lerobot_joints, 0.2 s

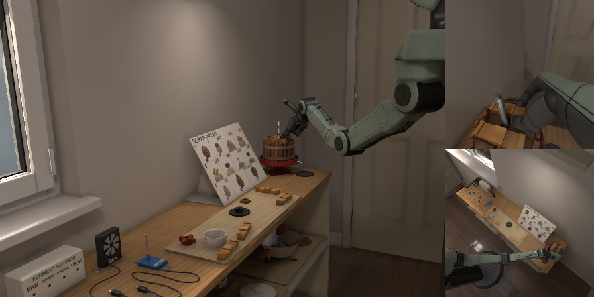R joints 23 53 61 -6 -64 60, 891 -322 979, 58 22 -79, 35 -94 0, 10, tips 20 35 148, 21 75 150, 8 54 76, -14 51 67. Torso joints 542. Camera -533 1279 1408, 75 -63 -22, -65 -76 -4
{"j1.pos": 22.8, "j2.pos": 53.0, "j3.pos": 61.4, "j4.pos": -6.3, "j5.pos": -63.8, "j6.pos": 60.0, "grip.pos": 9, "thumb_x.pos": 20.4, "thumb_y.pos": 34.9, "thumb_z.pos": 148.4, "index_x.pos": 21.2, "index_y.pos": 74.6, "index_z.pos": 150.1, "middle_x.pos": 8.5, "middle_y.pos": 54.1, "middle_z.pos": 76.0, "ring_x.pos": -13.5, "ring_y.pos": 51.4, "ring_z.pos": 67.0, "t1.pos": 542.5}

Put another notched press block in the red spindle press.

{"j1.pos": 22.9, "j2.pos": 52.9, "j3.pos": 61.2, "j4.pos": -6.2, "j5.pos": -63.6, "j6.pos": 60.0, "grip.pos": 10, "thumb_x.pos": 20.3, "thumb_y.pos": 34.1, "thumb_z.pos": 148.4, "index_x.pos": 21.1, "index_y.pos": 75.6, "index_z.pos": 150.0, "middle_x.pos": 8.5, "middle_y.pos": 53.4, "middle_z.pos": 75.8, "ring_x.pos": -13.5, "ring_y.pos": 50.5, "ring_z.pos": 67.6, "t1.pos": 542.5}
